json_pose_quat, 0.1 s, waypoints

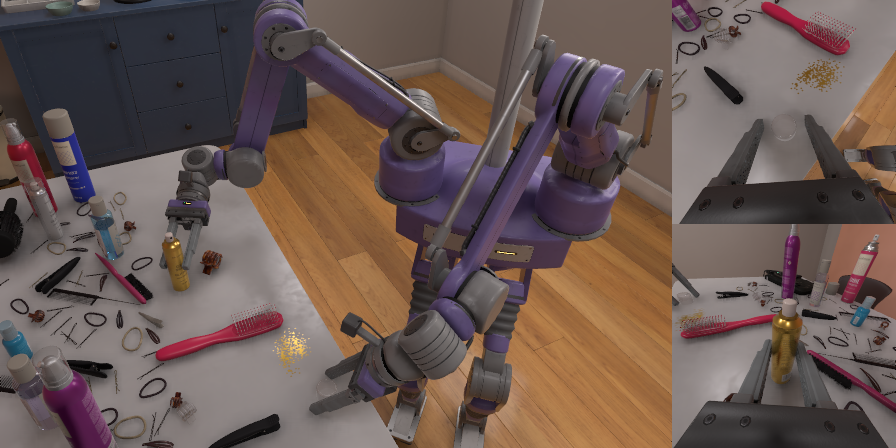R 334 -548 65, 91 25 -34, 26 -96 0, 33. L 476 -180 19, 0 -66 -76, -100 0 0, 60. Camera 951 10 767, -74 -27 -62, -34 94 0
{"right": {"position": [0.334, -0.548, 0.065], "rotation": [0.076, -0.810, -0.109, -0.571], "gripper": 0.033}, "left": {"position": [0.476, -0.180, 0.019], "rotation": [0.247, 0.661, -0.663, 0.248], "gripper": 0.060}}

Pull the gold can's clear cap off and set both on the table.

{"right": {"position": [0.334, -0.547, 0.066], "rotation": [0.077, -0.811, -0.110, -0.570], "gripper": 0.023}, "left": {"position": [0.476, -0.178, 0.025], "rotation": [0.250, 0.659, -0.666, 0.243]}}
